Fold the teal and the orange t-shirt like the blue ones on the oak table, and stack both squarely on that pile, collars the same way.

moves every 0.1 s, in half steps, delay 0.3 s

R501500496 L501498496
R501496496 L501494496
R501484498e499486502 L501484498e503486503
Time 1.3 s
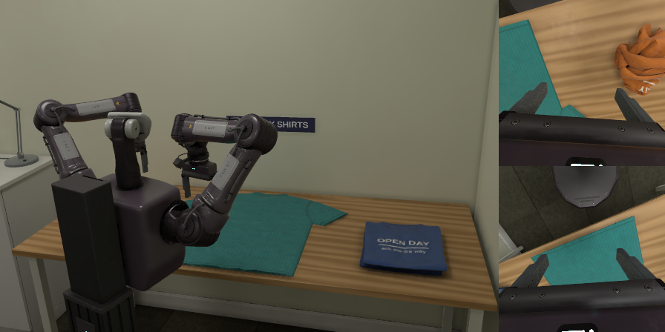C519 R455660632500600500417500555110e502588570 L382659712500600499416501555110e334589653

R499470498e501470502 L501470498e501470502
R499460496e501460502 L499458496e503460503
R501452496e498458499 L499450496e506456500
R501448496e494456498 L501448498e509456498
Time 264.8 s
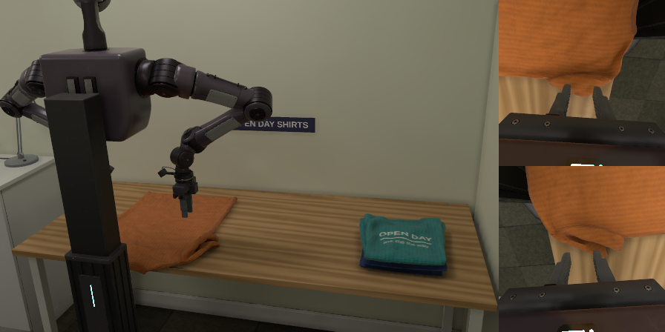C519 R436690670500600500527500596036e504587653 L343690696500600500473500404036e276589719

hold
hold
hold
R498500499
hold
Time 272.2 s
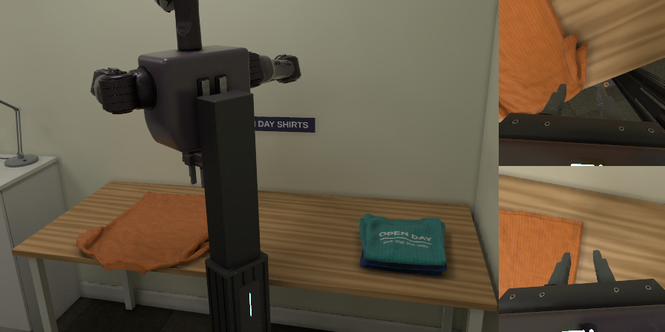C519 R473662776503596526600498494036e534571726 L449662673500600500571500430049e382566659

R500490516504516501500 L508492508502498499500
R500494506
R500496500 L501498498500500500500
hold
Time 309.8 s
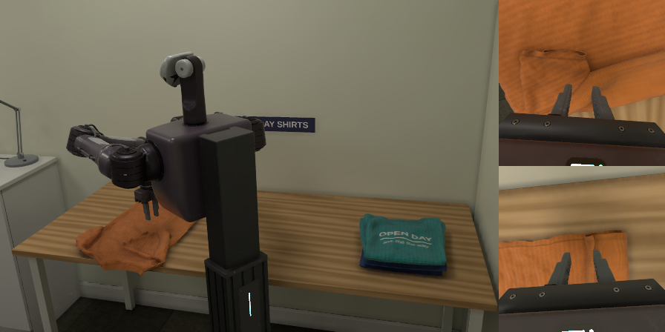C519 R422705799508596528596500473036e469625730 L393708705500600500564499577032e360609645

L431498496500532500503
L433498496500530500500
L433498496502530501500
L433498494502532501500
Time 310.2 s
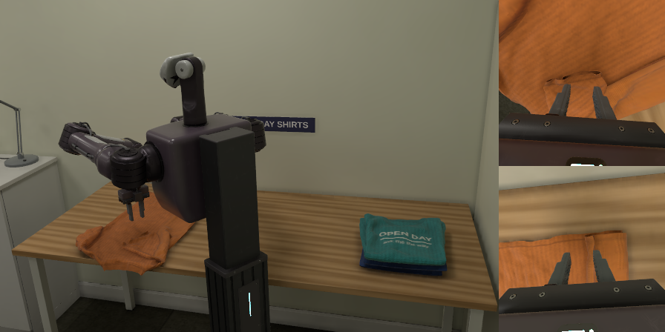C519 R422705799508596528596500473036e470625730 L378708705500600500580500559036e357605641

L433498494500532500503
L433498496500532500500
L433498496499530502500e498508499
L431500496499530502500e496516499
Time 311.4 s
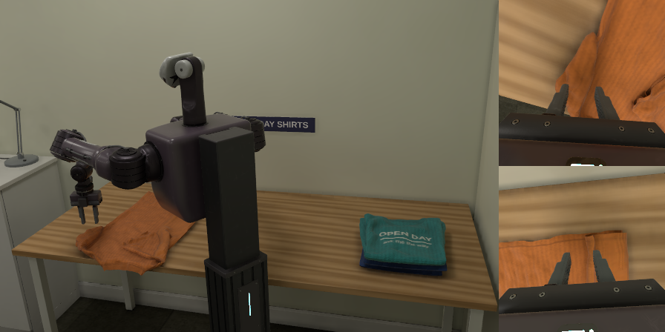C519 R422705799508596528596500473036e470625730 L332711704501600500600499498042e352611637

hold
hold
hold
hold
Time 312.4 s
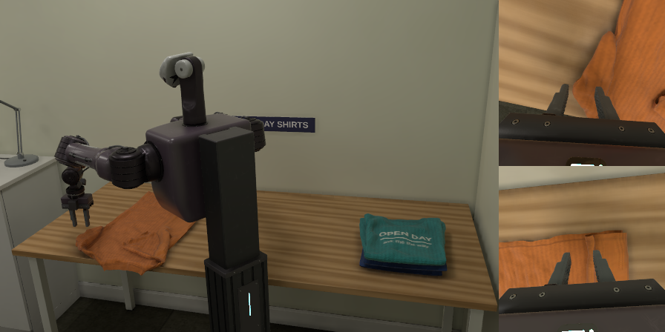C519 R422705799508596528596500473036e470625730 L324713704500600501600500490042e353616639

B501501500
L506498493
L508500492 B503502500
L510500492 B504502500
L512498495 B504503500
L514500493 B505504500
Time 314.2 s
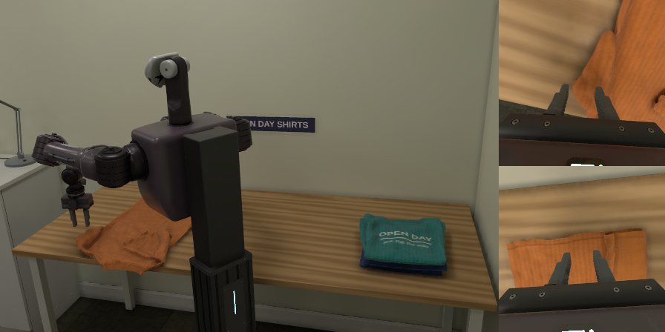C519 R410705803508596528596500473036e458625733 L324713703500600501600500491042e337613635

L530498487 B513509500
L532500488 B513509500
L532498488 B513509500
L532498488 B513510500
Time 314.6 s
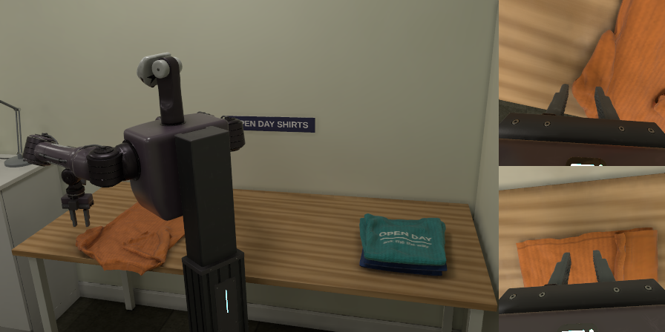C519 R404705805508596528596500473036e452625735 L324713703500600501600500490042e329612635

L532498488 B514510500
L535500487 B514510500
L534500488 B514509500
L534498488 B514509500
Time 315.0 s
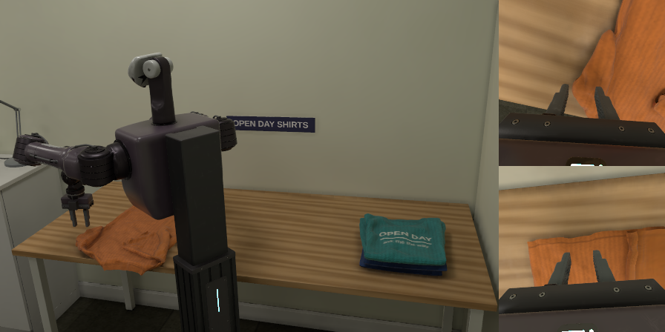C519 R396705807508596528596500473036e445625737 L324713703500600501600500491042e321612635

L532498488 B514510500
L532498490 B513510500
L530498487 B513509500
L532498488 B513509500
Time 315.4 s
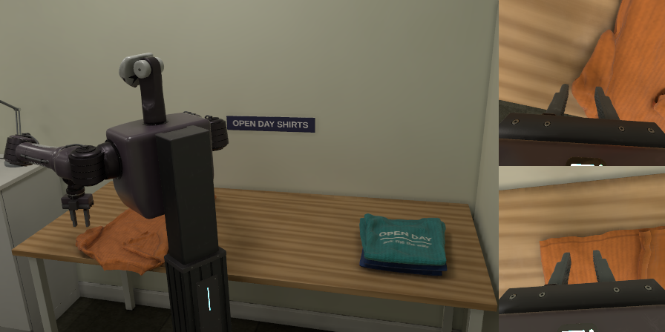C519 R389705809508596528596500473036e438625739 L325713703500600501600500491042e313612636

L532500490 B513509500
L530500489 B512509500
L530498489 B512509500
L528498489 B512508500
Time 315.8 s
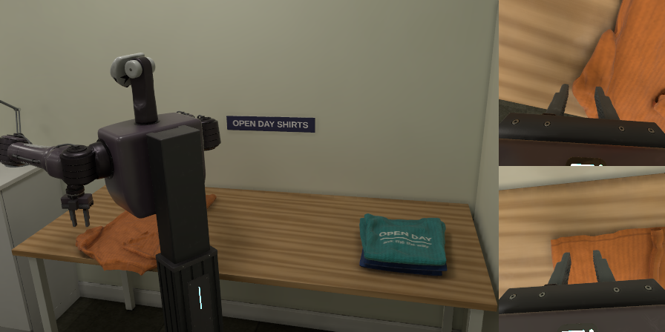C519 R382705811508596528596500473036e431625741 L324713703500600501600500491042e306612638

L526500488 B511508500
L525500490 B510507500
L525498490 B510507500
L523498492 B510507501
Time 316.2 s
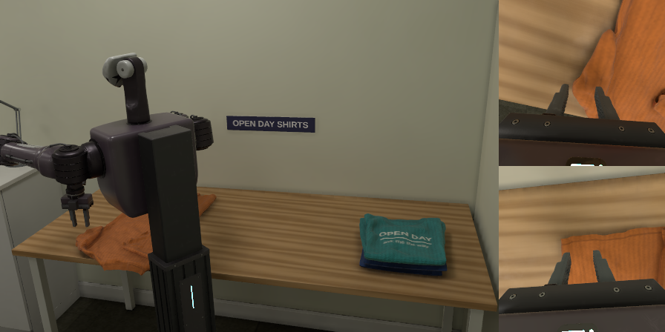C519 R376705812508596528596500473036e424625743 L324713703500600501600500491042e300612640

L520498493 B509506500
L519498493 B508505500
L520498493 B507505500
L519498493 B507505500
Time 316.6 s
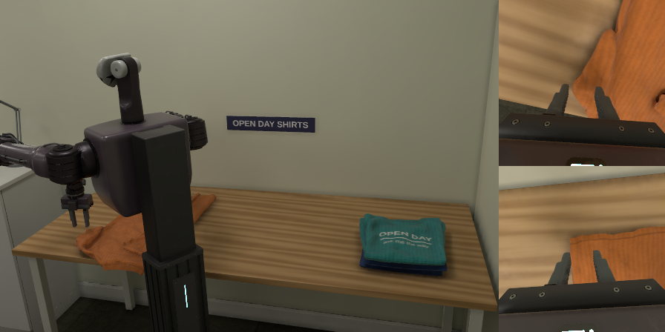C519 R371705814508596528596500473036e419625744 L324713703500600500600500491042e295613642

L514498493 B506505500
L512500495 B505504500
L510500494 B504503500
L508498494 B504502500
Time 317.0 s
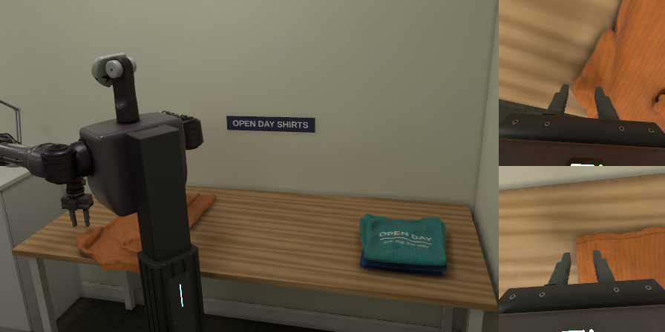C519 R367705815508596528596500473036e415625745 L324713703500600500600500491042e291613644

L507498496 B503502500
hold
L503498497
hold
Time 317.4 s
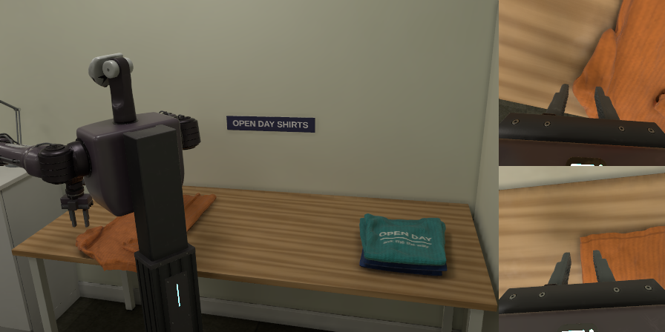C519 R365705815508596528596500473036e412625746 L324713703500600500600500491042e289614645

hold
hold
hold
R503504495 L501502498500502500500
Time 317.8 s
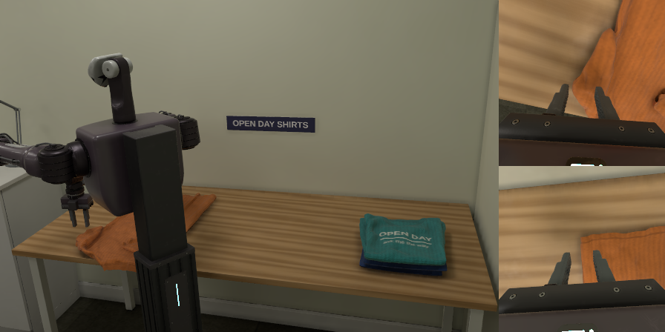C519 R364705815508596528596500473036e412625746 L324713703500600500600500491042e289614645

R503512495 L502508499500506500500
R506522493 L502512499500510500500
R504530493 L504516501500512500500
R504536493 L504518501500514500500
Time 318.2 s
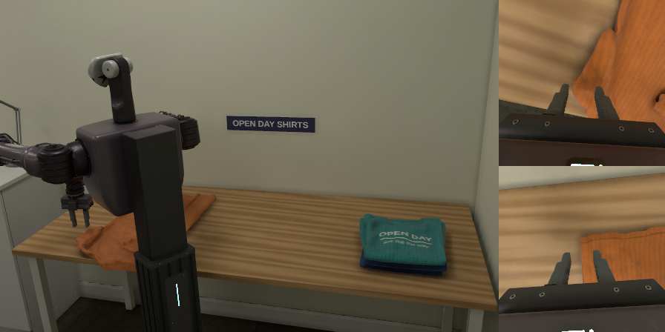C519 R365706816508596528596500473036e412625746 L324714703500600500599500489042e289614645

R504538493 L504520501500514500500
R506538493 L504522501500516500500
R506538493 L504522501500516500500
R504538493 L504524499502512501500
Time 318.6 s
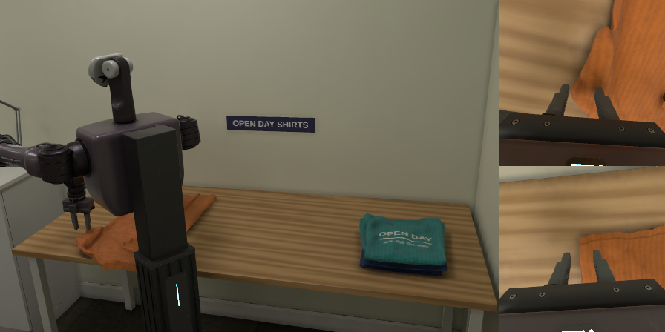C519 R365713815508596528596500473036e410628745 L325718703500600500598500480042e290615647

R503536495502498501500 L502528499502508501500
R502532494 L501530498500504500500
R505530491 L501530498500502500500
R507524489e501516496 L502526499e508516508
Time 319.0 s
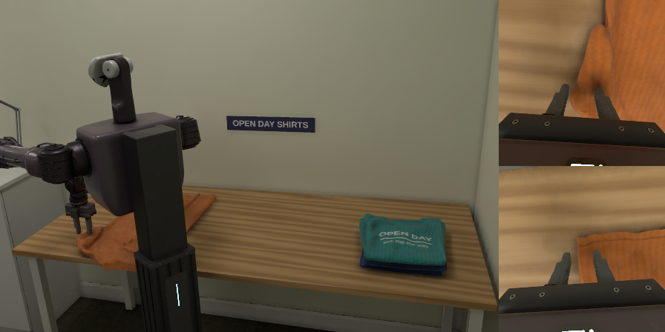C519 R365723816508596528596500473036e405633741 L326723704500600500595500470042e291617649

R506516491e515506504 L501516498
R510506492500502500500e512502503 L501506498
Re504506501
hold
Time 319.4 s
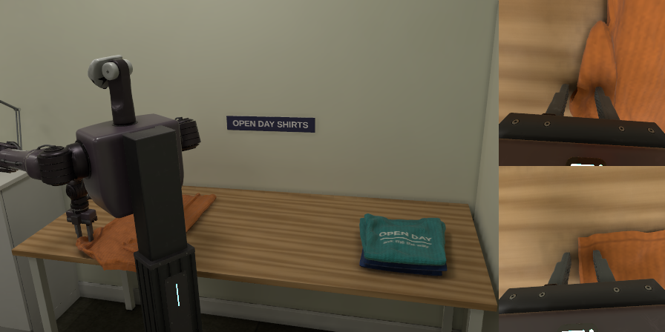C519 R365729816508596529597500474036e401637738 L326729704500600500595500468042e292622650

hold
L501504498
R504500493500500500495 L501504498499500502495
R506500493e508506502 L503504497
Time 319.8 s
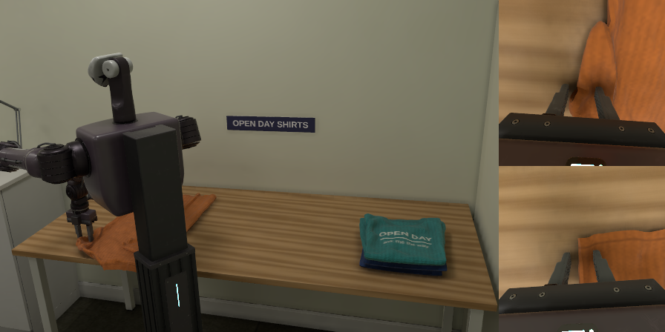C519 R365730815508596528596500473035e403637738 L326730704500600501595500468042e293621650

R508500492499500502490e519510507 L505504495500500500489
R510502492e523512508 L507504496
R508502492500500500495e519510507 L505504495499500502487
R511502490500500500500 L503504495
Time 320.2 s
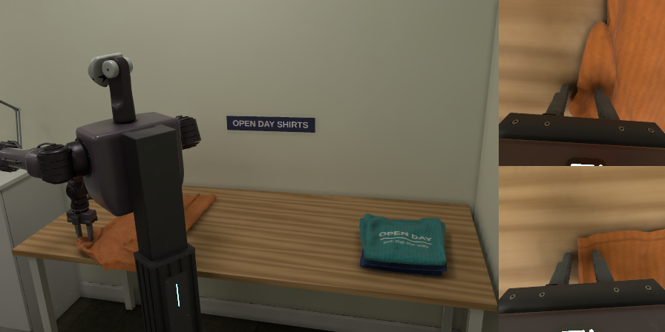C519 R366730815509596528596499473027e403637738 L326730704500600501595500468041e293621650

R508502492499500502493 L503504495500500500491
R508502492 L505504495
R506502493500500500496 L503504495499500502495
R508502492 L505504495
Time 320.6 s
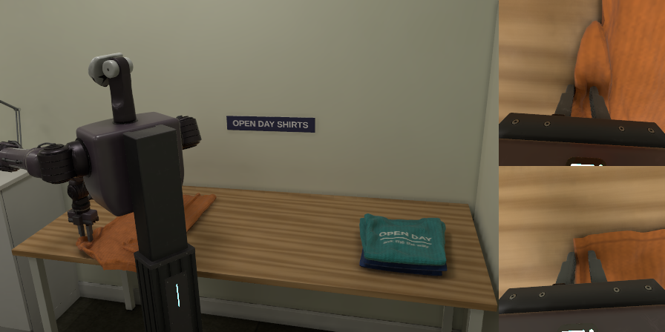C519 R367730815508596528596500473015e409640741 L328730704500600500595500468018e293621651

R508502492500500500497 L505504495500500500495
R510502492 L508504494
R508502494
R508502492 L508504494
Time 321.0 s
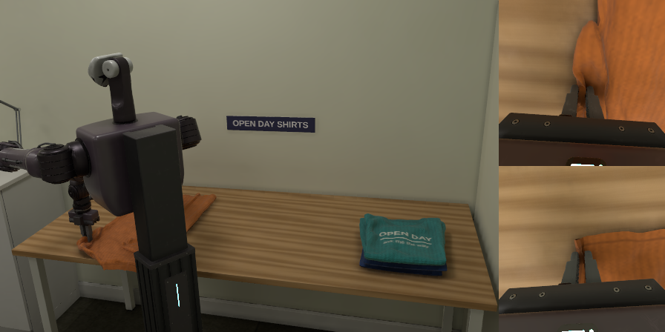C519 R368730815508596528596500473004e412640742 L329730703500600501595500468006e293621651

R510502492 L508504494
hold
R506502493500500500495
hold
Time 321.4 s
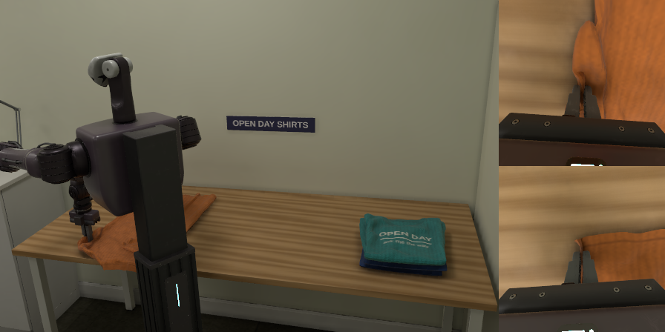C519 R369730814508596528596500473004e414641742 L329730703500600501595500468006e293622651

hold
hold
hold
hold
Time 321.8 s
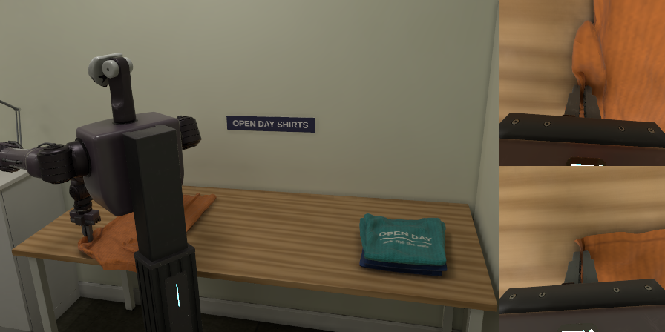C519 R369730814508596528596500473004e415641743 L330730703500600501595500468006e293622651

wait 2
R506496493 L505496495498498499500
R508490494 L508488494
R508484494 L510480494
R508478492 L512472495500498500500
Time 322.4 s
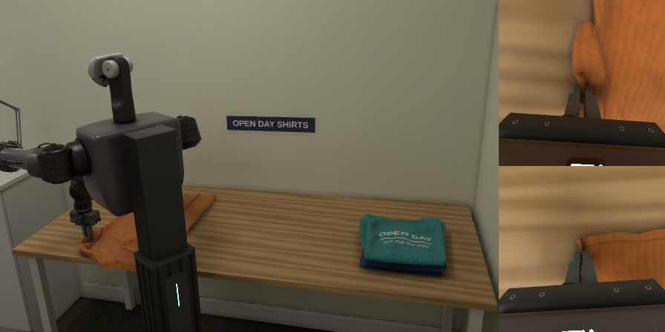C519 R369729814508596528596500473002e416641743 L330729703500600500595500469006e293621651

R511474490 L514466493
R515476492 L519464491
R519476491 L523464490500498500500
R521474491 L529466491
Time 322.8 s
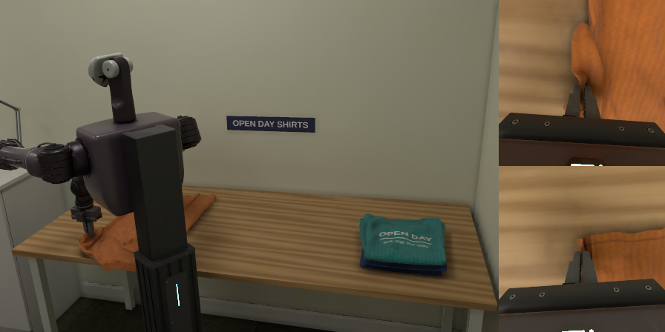C519 R371726814508596528596500473002e419641744 L332725702500600500595500469005e293620651

R523474490 L534466490500498500500
R526478488 L539468486500496500500
R530480487 L543470485
R533482486 L545474485500498500500
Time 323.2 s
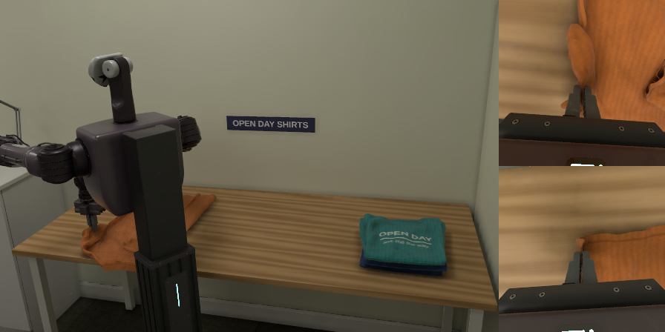C519 R375721812508596528596500473002e428640747 L339716700500600500596500471005e293616651

R535486487 L550482484500498500500
R534492488e514500504 L552488485500496500500e522488527
R532496488e527504499 L550496484e528478528
R533500486 L548502484500498500500e528490528
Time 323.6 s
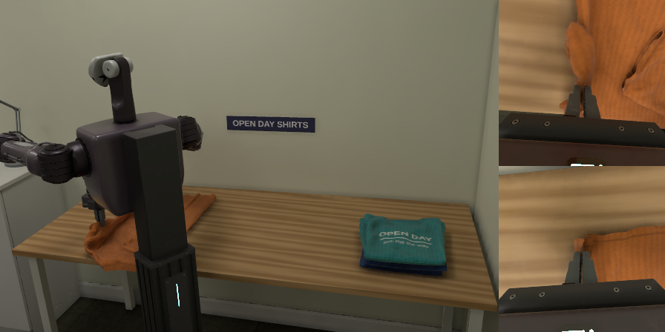C519 R381717810508596528596500473002e435640747 L347711698500600500596500473005e295614654

R530504487 L543508485500498500500
R526508488 L541512486501498498500
R523512490 L535518487
R521512491 L530522487500498500500
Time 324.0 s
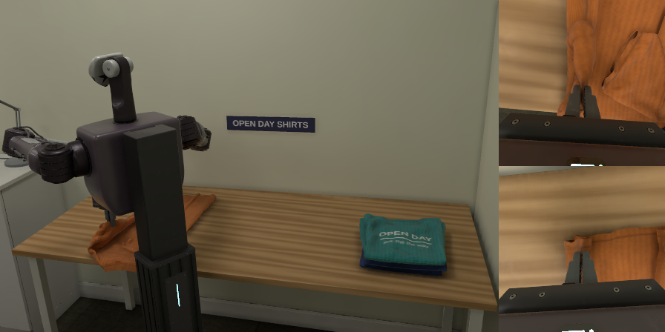C519 R389717808508596528596500473002e443641747 L359711695500600500597500475005e300612660

R517514492 L525522492500496500500
R514516493 L520522493
R512514495 L514524493
R507512496 L510524492502498501500
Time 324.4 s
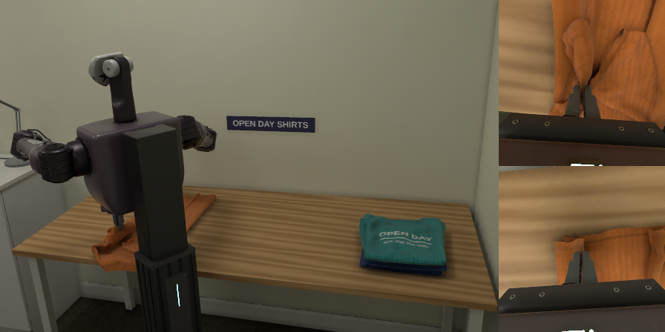C519 R394720807508596528596500473002e449642746 L366715693500600500597500476005e305616664

R505512495 L508520494
R503510495 L505514497
L503508497
R501498498
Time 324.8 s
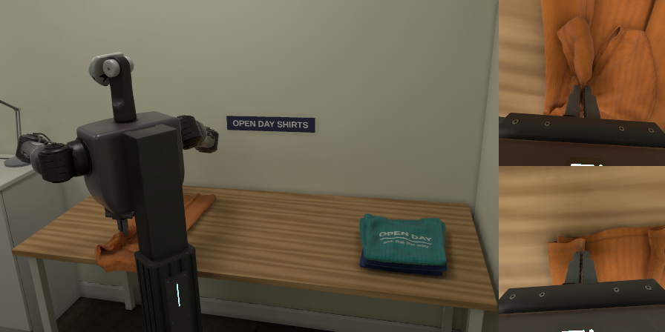C519 R396724807508596528596500473002e451643746 L369720692500600500598500478005e308620666

hold
hold
hold
hold
R499498498 L498498499
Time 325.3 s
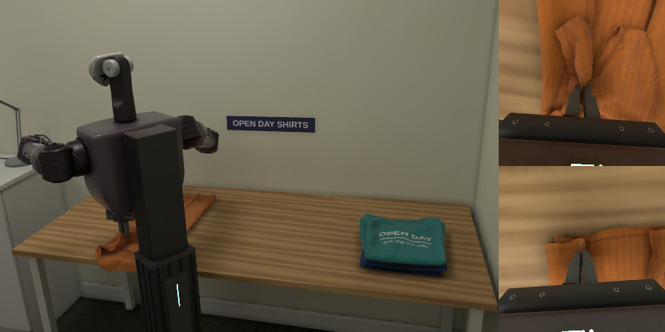C519 R396725806508596528596500473002e451643745 L370722692500600500598500478005e309621666

R496498499
L498500499
hold
R501496498
hold
R503498497
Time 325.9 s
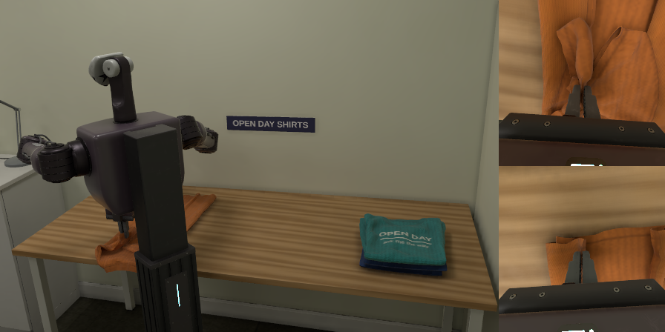C519 R396725807508596528596500473002e451643746 L369722692500600500598500478005e308621666

R505498495 L501500496
R508498494 L503502495
R512500495 L505502495
R516500494 L507504496
R519500493 L509504496
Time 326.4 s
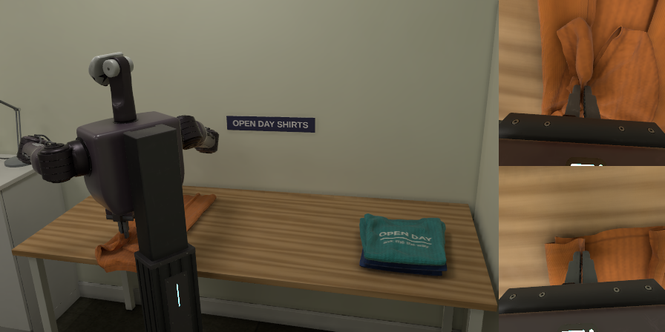C519 R397725806508596528596500473002e452643745 L370722692500600500598500478005e309621666

R519502493 L509504496
R519502493 L507506496
R517500492 L507506496
R517500492 L507504496
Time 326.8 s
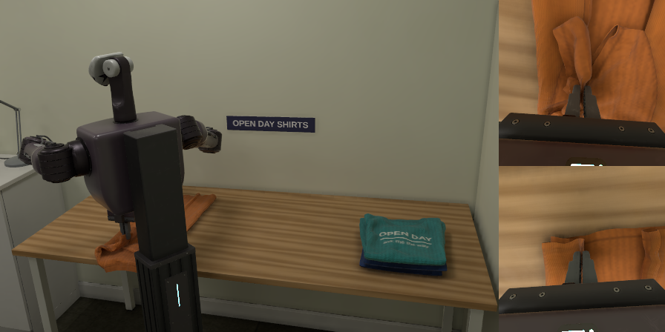C519 R400726806508596528596500473002e455643745 L371723692500600500598500478005e310622667

R514500493 L505502495
R512500495 L505502495
R507498496 L503502497
hold
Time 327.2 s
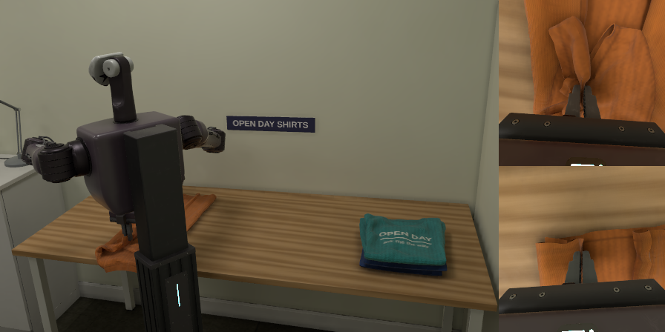C519 R404726805508596528596500473002e458643744 L373725691500600500598500478005e311623668

hold
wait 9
L505500495
R501498496500500500513 L512502495500500500510
R503498497 L514504493
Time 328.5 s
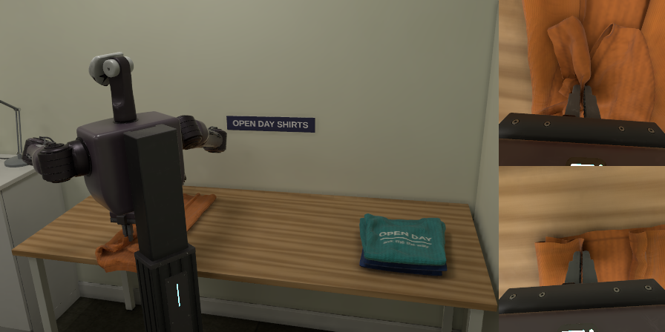C519 R405726804508596528596500473002e460643744 L373725691500600500598500478005e311624668

R507498496500500500533 L512502493500500500525
R512498495 L514500493
R515498492 L519500493
R515498492 L517500492
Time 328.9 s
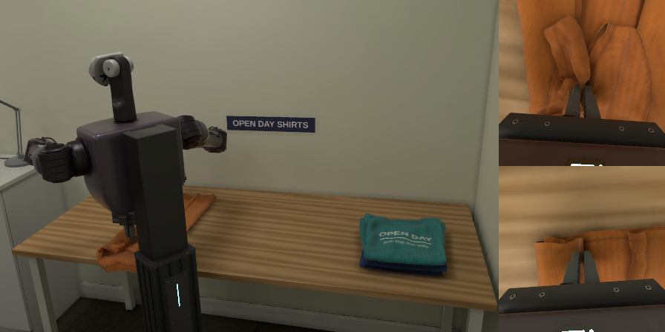C519 R406727804508596528596500473014e460643744 L376726690500600500598500478005e313625669

R512496495 L512498493
R512494495 L514498493
R517492492 L519500493
R521490491 L523500492
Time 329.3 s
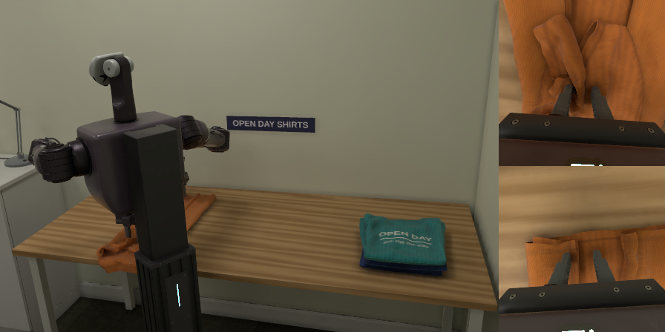C519 R409727803508596528596500473035e463642743 L379726689500600500598500478030e315626670

R521490491 L525498490
R519488491 L525498490
R519484493 L525496490
R516476494 L525494490
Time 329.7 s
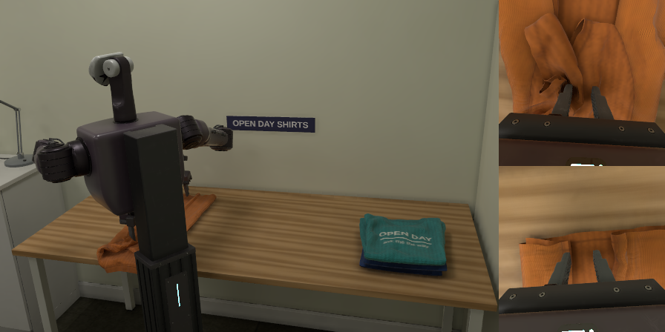C519 R412725802508596528596500473035e466641742 L384726688500600500598500478030e318627671

R516468494 L523492492
R512456493 L520486493
R508448494 L518480494
R505448497 L515472498
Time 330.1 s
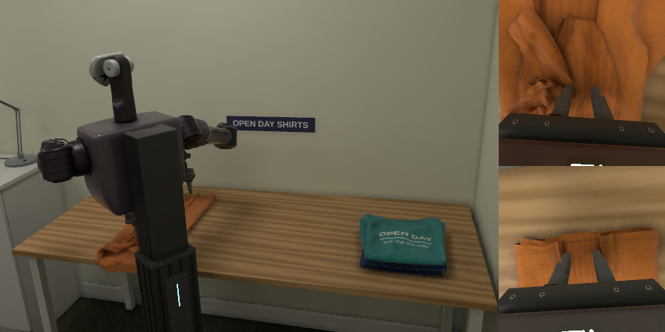C519 R416721801508596528596500474035e471638741 L389725687500600500598500478030e323628673

R503452497 L512464503e506476508
R501454496e500478508 L510458511e510460509
R501456496e500472508 L508456517e510450509
R501472498e497484505 L503456526e507458506
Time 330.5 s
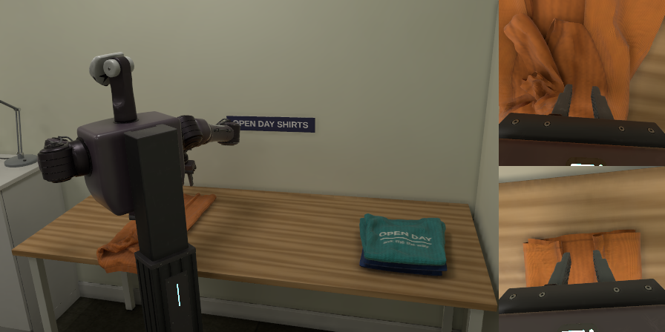C519 R418711801508596528596500474035e474635741 L393720686500600500598500478030e325626675

R501492496 L499460533e505468505
L498468537e505466503
L497480532e512464503
L500490516e508474502
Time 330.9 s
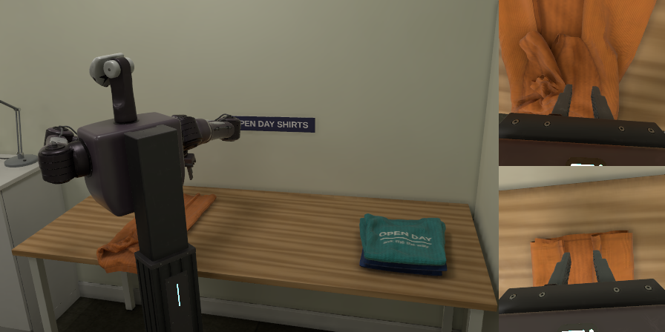C519 R419704801508596528596500473035e474630742 L394711692500600500598500478030e327617677

hold
hold
L499498498
L499500498
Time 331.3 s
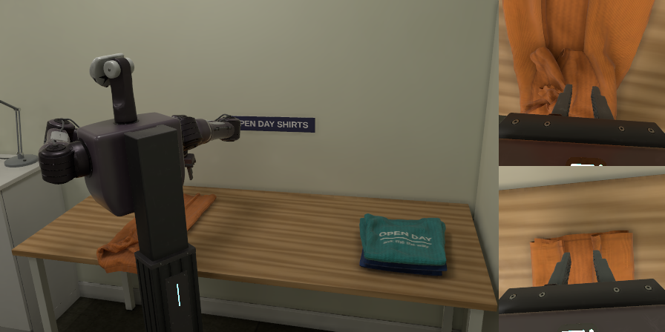C519 R419704801508596528596500473035e474630742 L394707697500600500598500478030e329610677

L491502495
L481504493500500500503
L470506490
L460510485500500500504
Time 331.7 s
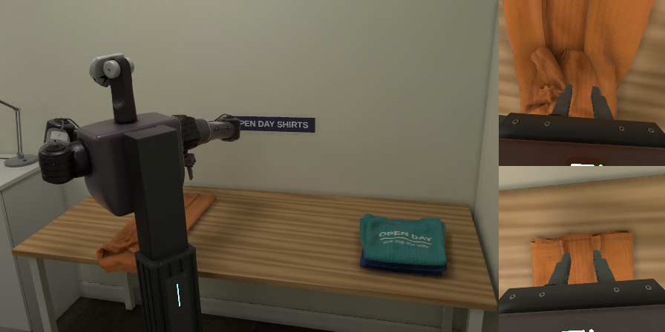C519 R418704801508596528596500473035e474630742 L394707697500600500598500478030e329610677

L453512483
L448514484
L448514484
L449514482
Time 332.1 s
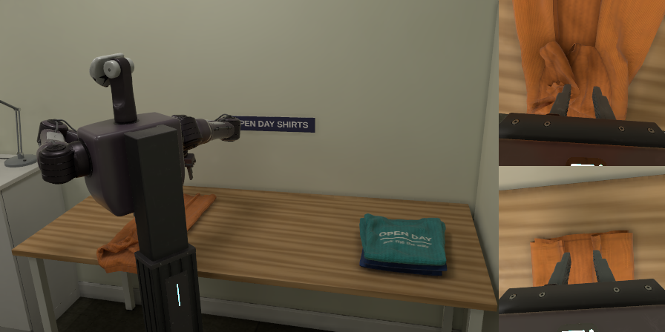C519 R418704801508596528596500473035e474630742 L387709695500600500598500478034e324610675

L453520483
L458528487500500500503
L464536488
L472540488
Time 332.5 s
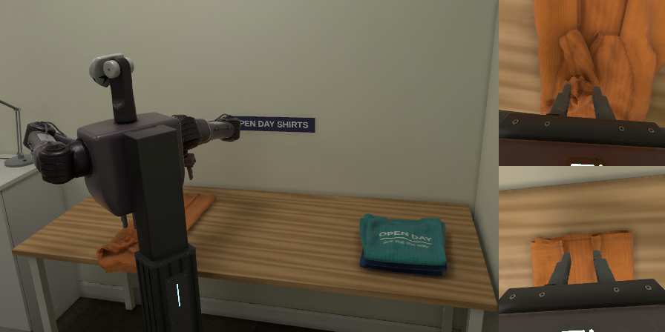C519 R418704801508596528596500473035e474630742 L375712692500600500598500478034e314611670

L483542493
L497542497
L501534498
L501524496
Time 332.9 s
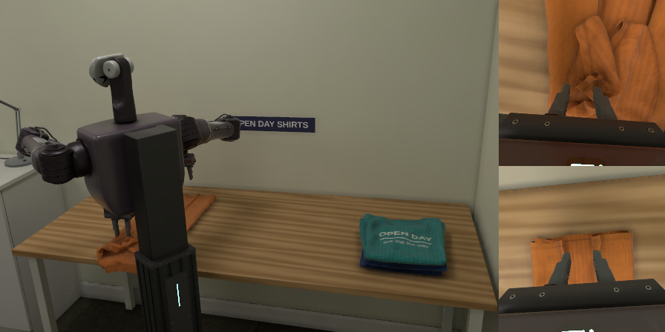C519 R418704801508596528596500473035e474630742 L368721690500600500598500478037e309614667

hold
L501502498
hold
hold
